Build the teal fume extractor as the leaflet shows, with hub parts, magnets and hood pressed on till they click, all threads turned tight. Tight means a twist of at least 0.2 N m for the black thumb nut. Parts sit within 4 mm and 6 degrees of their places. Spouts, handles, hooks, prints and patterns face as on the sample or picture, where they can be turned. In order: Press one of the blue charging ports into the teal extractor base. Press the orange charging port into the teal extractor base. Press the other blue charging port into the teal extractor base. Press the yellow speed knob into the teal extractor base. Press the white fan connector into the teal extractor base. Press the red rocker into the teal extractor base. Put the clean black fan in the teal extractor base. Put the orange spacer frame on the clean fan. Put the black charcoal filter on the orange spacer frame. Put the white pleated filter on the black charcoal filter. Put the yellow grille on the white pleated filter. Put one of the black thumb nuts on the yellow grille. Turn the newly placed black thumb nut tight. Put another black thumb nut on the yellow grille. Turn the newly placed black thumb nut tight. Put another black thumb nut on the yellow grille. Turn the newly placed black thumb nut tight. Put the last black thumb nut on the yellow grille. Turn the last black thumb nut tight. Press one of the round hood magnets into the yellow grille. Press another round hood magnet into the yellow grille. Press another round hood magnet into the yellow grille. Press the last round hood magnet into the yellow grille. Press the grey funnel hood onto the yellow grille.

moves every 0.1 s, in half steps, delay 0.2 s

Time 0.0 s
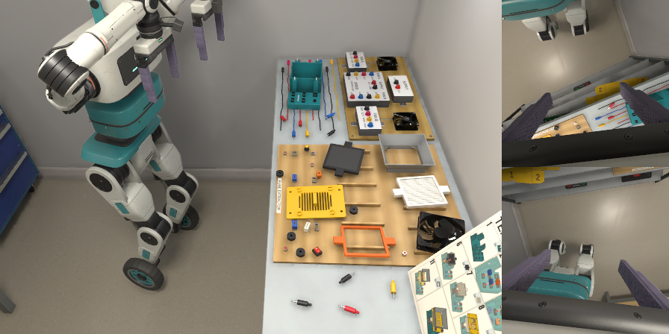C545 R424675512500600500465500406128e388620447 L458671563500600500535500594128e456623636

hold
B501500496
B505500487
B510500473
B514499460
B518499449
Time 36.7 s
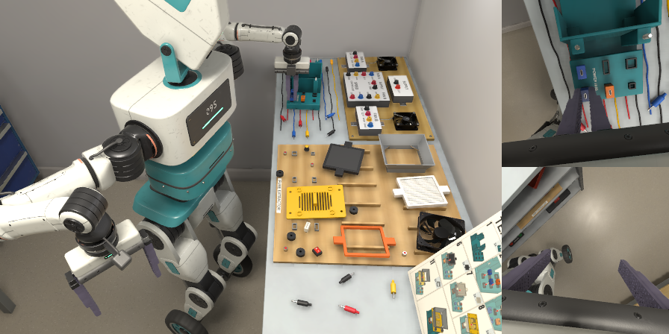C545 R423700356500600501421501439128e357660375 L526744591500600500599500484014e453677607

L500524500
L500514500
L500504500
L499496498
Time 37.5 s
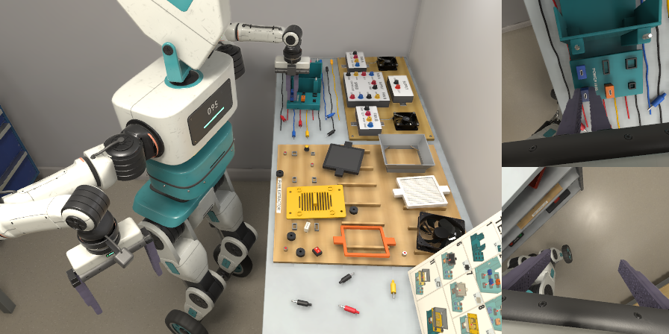C545 R424699356500600500421500439128e357661375 L527744590500600500599500484014e453677607

L500500500500500500511
L500502500
L500502500
hold
hold
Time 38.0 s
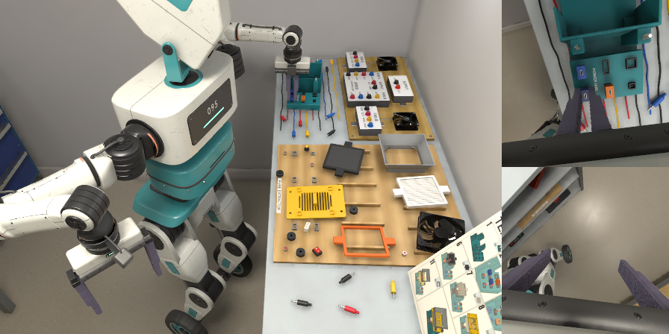C545 R424699356500600500421500439128e357660375 L527744590500600500599500484014e453676607

hold
hold
hold
L500488500
L499474498e500502500
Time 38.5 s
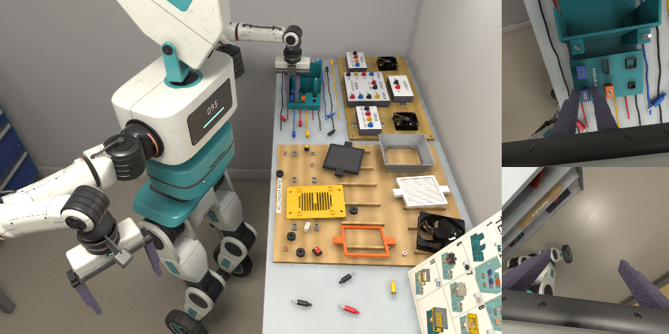C545 R424699356500600500421500439128e357660375 L527744590500600500599500484025e453676607

L503458482e511500503
L508452462500498500505e524496506
L515470434e542496509
L521494411500498500500e563498510
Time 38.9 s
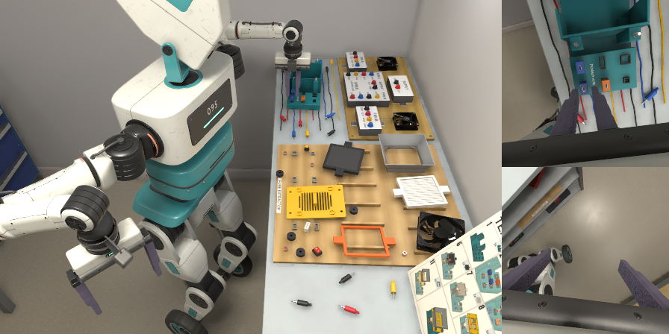C545 R424699356500600500421500439128e357661375 L527737588500600500599500484025e454676608

L522506399499496502500
L521506397498496501500
L519504397500496500500
L517504398e600490495
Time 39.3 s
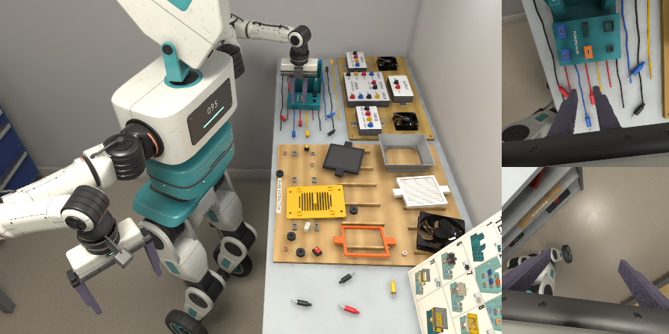C545 R424699356500600500421500439128e357660375 L531735568499600500599501487030e467675610

L515506396498496501500e606490485
L515506396
L511504395498496501500
L505504397498496499500
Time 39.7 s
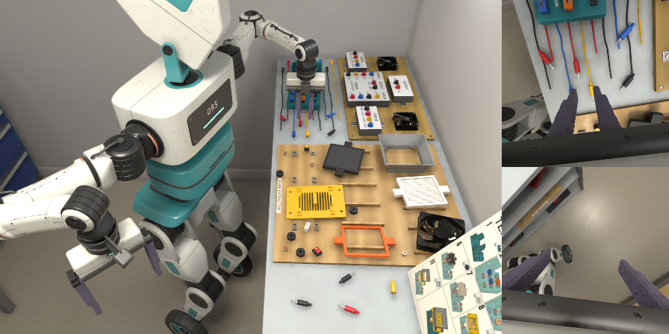C545 R424699356500600500421500439128e357661375 L535737546500600501599500489030e490672608

L497506405498496499500
L492510419498496501500
L494516448
L495518474
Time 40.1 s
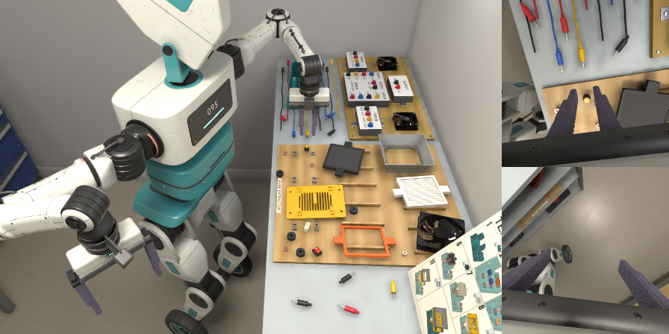C545 R424699356500600500421500439128e357661375 L535738525500600500600500492030e514668598

L498512492
hold
hold
hold
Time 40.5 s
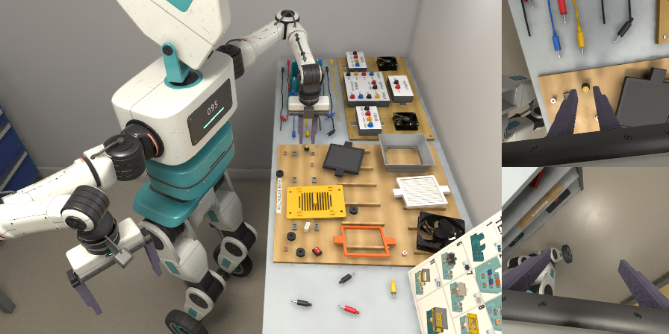C545 R424699356500600500421500439128e357661375 L535741519500600500600500493030e521667593

L500508500
L500518500
L502528499
L502532499
L501528502
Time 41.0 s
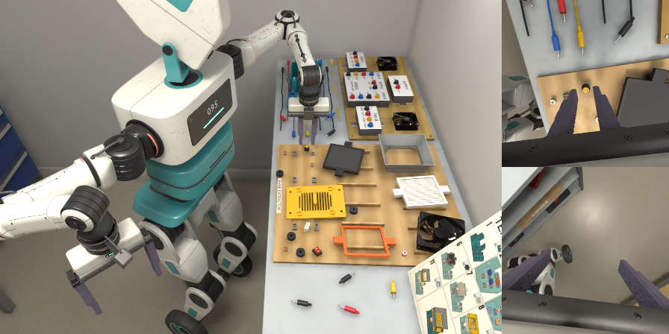C545 R424699356500600500421500439128e357661375 L535743519500600500600500493030e521667593

L500518500
L500508500
hold
hold
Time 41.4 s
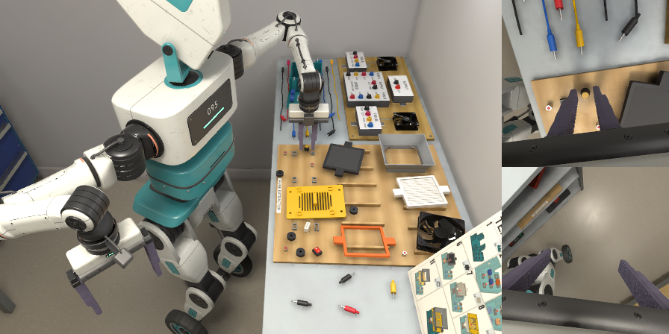C545 R424699356500600500421500439128e357661375 L535748519500600500600500493030e522668592

L500500500500500500470
hold
hold
hold
hold
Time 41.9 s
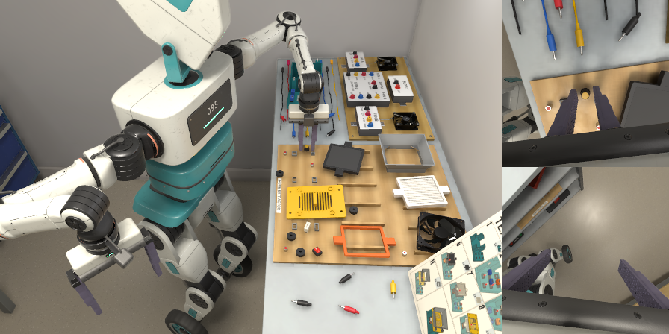C545 R424699356500600500421500439128e357661375 L535749519500600500600500493021e522668592

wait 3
L500488500
L500474500
L500454500
L500442500
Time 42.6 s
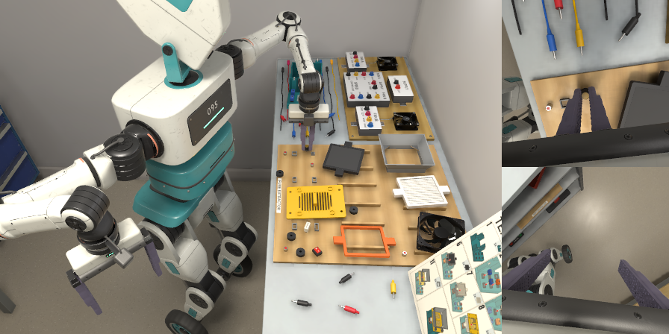C545 R424699356500600500421500439128e357661375 L535748519500600500600500493014e522668592

L500448500
L498466501
L498484501
L500496500
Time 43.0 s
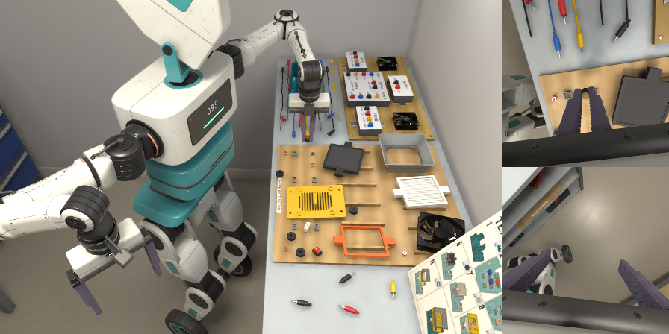C545 R424699356500600500421500439128e357661375 L535737519500600500600500493014e521667593

hold
hold
L503500512500502500500
L506500528500504500500
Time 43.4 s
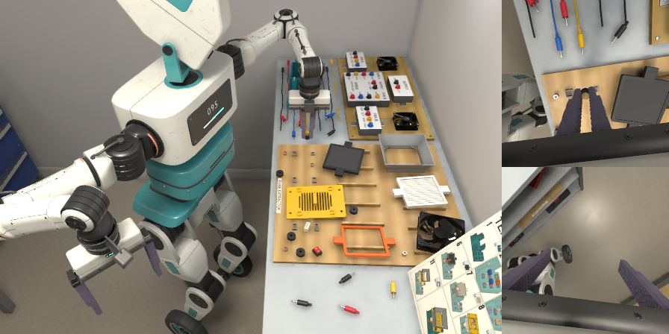C545 R424699356500600500421500439128e357661375 L535735519500600500600500493014e521666593

L511500553500508500500
L514500575500512500500
Re499500498 L519500590499514498500e413518547
L521500600501516498500e409526540
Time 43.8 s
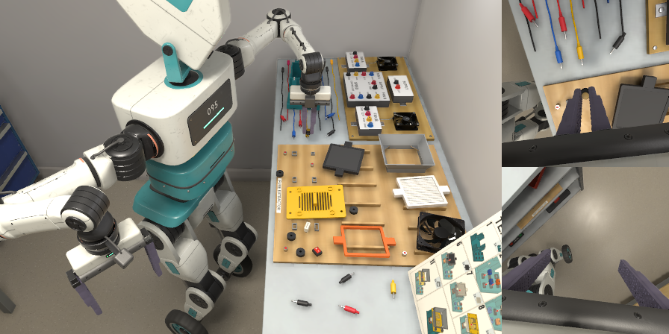C545 R424700356500600500421500439128e357661375 L537735528499600500599501488014e515667598

L520500602502516499500e413524532
L520500604502516499500
L520500604502518499500
L520500604502518499500
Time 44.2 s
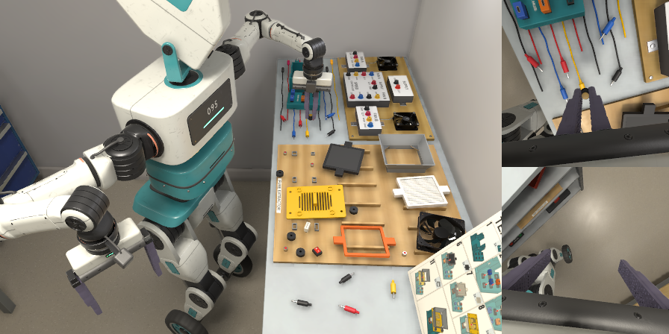C545 R424700356500600500421500439128e357661375 L541735549500600499597500477014e495672607

L520500604502518499500e452506507
L522500602502516499500e462510504
L520500594502516499500e475510501
L516504581502514499500
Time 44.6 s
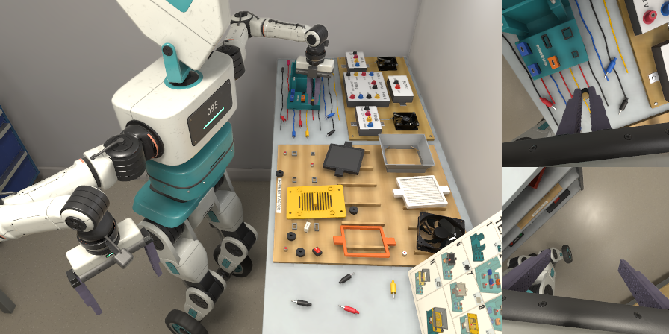C545 R424700356500600500421500439128e357661375 L545735572500600499593500464014e481674610

L511514553502508499500
L507518525502504499500
L502512508
hold
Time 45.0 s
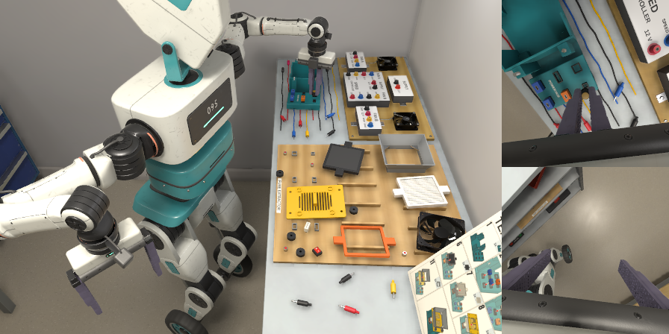C545 R424699356500600500421500439128e357660375 L548737587500600499590500457014e477675610

hold
hold
L501512498
L501522498
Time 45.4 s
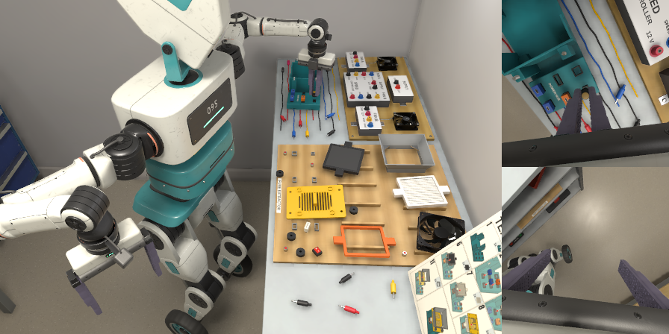C545 R424699356500600500421500439128e357660375 L548738587500600500590500457014e477674610

L502524499
L502522499
L500522500
L500526500
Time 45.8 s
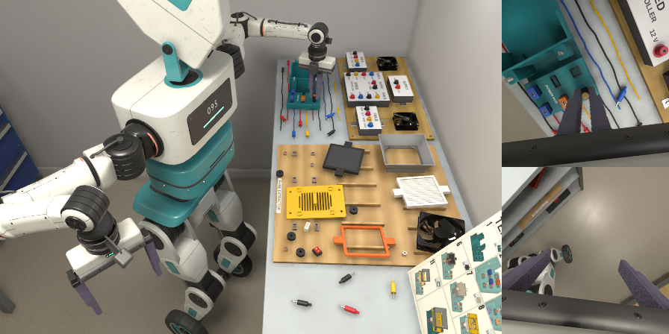C545 R424699356500600500421500439128e357660375 L549742587500600500590500457014e477674610

L500532500
L500534500
L500534500
L500534500
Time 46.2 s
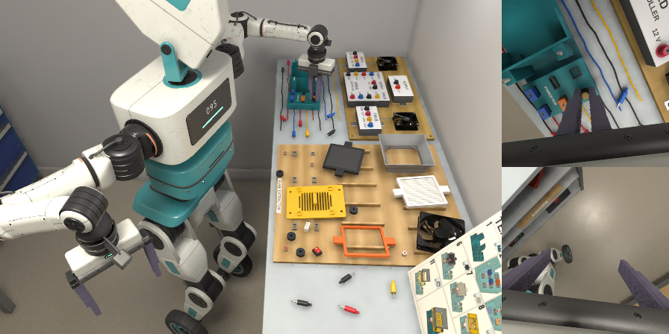C545 R423700356500600500421501439128e357660375 L549743587500600500590500457014e477674610

hold
hold
L500522500e500508500
L500512500e500506500
L499502498e500502500
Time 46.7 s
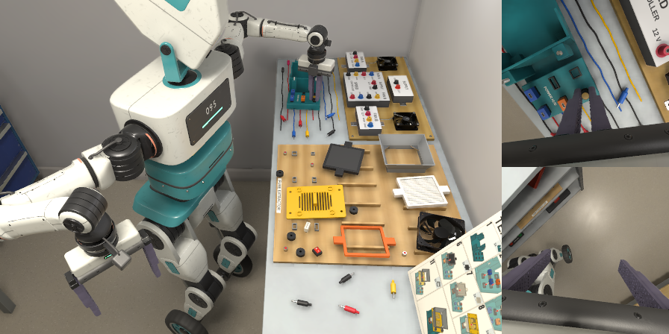C545 R423700356500600500421501439128e357660375 L549743587501600501590500457014e477674610

L499496498
L501494498
hold
hold
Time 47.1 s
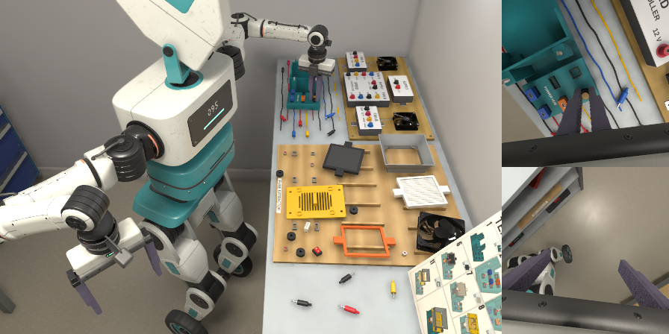C545 R424699356500600500421500439128e357662375 L549743587500600500590500457014e477675610

hold
L499500498500500500511
L499502498
hold
L500500500
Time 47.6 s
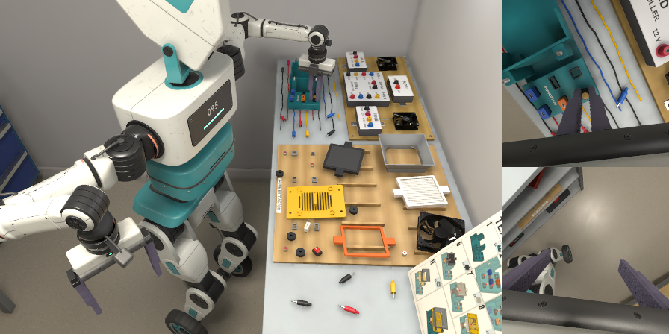C545 R424699356500600500421500439128e357662374 L549743587500600500590500457014e477674610

hold
hold
hold
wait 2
L500486500
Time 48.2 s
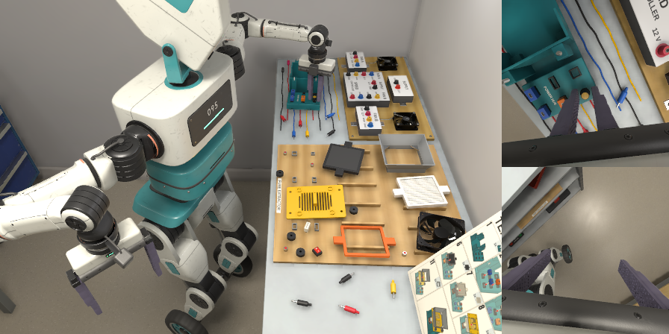C545 R424699356500600500421500439128e357662375 L549743587500600500590500457025e477674610

L499470496
L497456474
L491450446500500500503e514504498
L488468418e524504497
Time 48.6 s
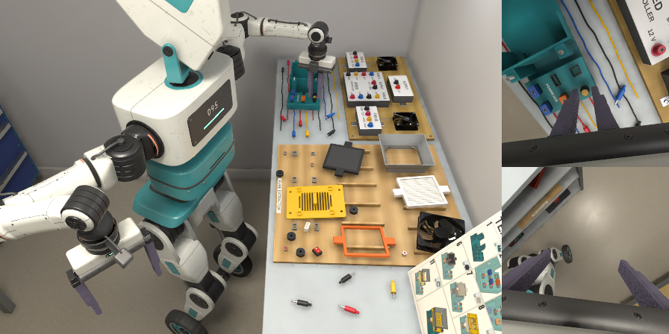C545 R424699356500600500421500439128e357662375 L548739586500600500590500457025e477674610

L486492398e540494495
L484502388e548492495
L485504386e563488489
L485504386498498501500e572484484
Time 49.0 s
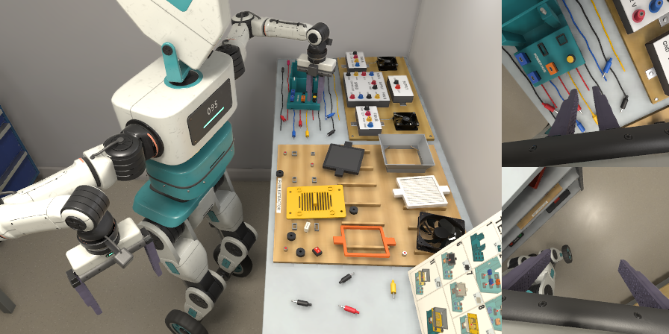C545 R424699356500600500421500439128e357661375 L546734567500600501590500457028e483674609

L483504386e580486476
L484504388
L486504388
L483506386498498501500
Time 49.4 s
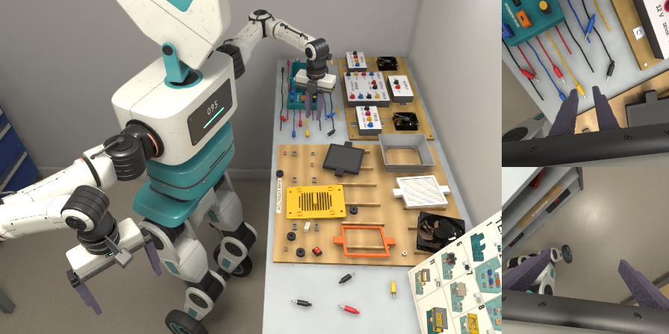C545 R424699356500600500421500439128e357661375 L542734542500600501590500457028e499671606

L483504386
L486504388
L486504388
L485504386498498501500e585480396
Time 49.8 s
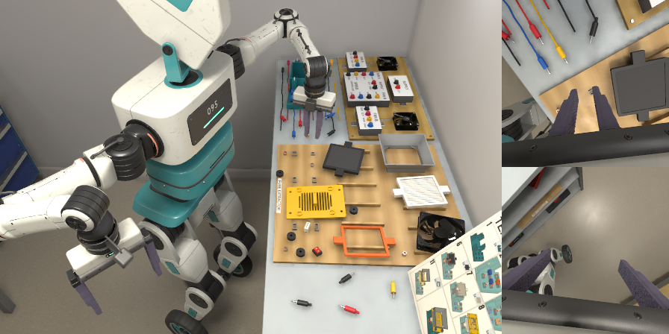C545 R424699356500600500421500439128e357661375 L539735518500600501591500458028e521666593

L483502386e574480386
L485502386e562486385
L486504388e549490383
L484504388
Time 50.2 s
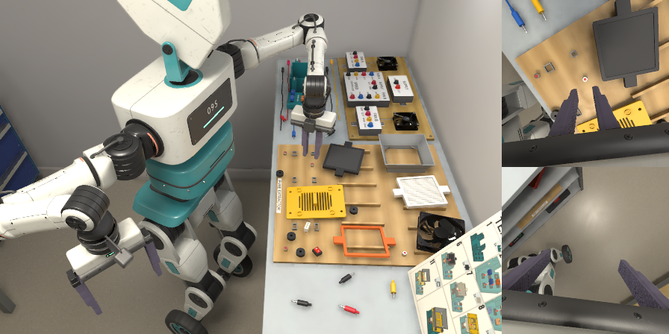C545 R424700356500600500421500439128e357660375 L535736493500600501591500459028e540662570

L484504388
L483504386498498501500
L485504386
L486504388e496496389
